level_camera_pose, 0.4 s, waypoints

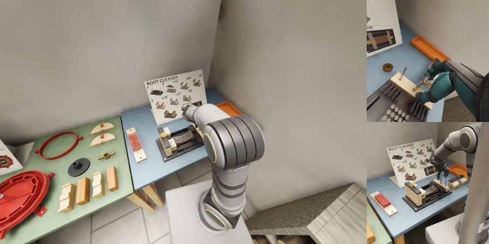R 105 546 478, -9 98 18, 90 0 43, 44, tips 13 11 104, 20 67 105, 5 67 105. Base. Camera 658, 0 74 68, 100 0 0
R526636370491598518590500543044t500500500i500500500m500500500 B500500500

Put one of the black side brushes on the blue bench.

R526649369491598519590500543044t500499500
